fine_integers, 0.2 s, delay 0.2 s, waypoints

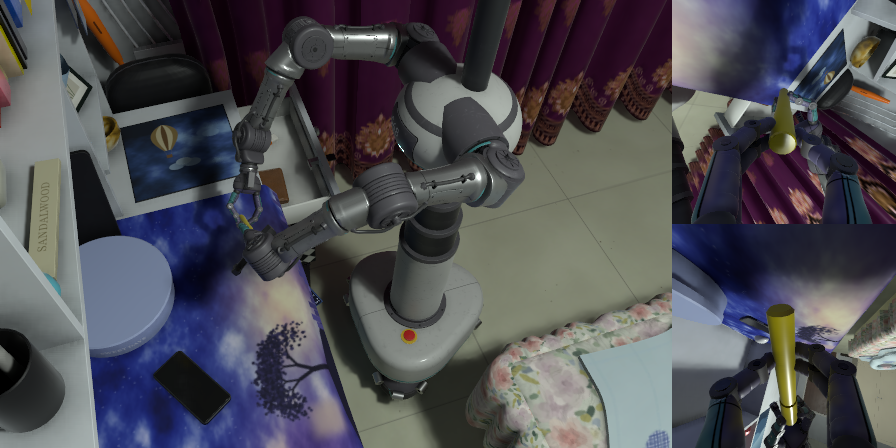R 453 1 862, 34 74 -59, -93 18 -31, 10, tips 0 -10 95, 8 11 96, -8 11 96. L 450 77 920, 4 -77 -64, 54 -52 66, 12, tips 0 12 96, 8 -12 97, -8 -10 97. Camera 508 764 1896, -18 -55 -81, -95 31 1
45331,63,86216,-15442,16069,4136,1023,0,-1047,9510,760,1115,9627,-760,1098,9628,45021,7690,92010,21729,6674,-2546,1154,0,1190,9626,760,-1152,9732,-760,-1035,9665

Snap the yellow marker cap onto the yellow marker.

45307,-83,86266,-15471,16024,4069,42,0,1895,7206,760,-1547,7951,-760,-1560,7993,44958,8114,92410,21846,6727,-2446,2208,0,1845,9638,760,-1816,9753,-760,-1669,9691
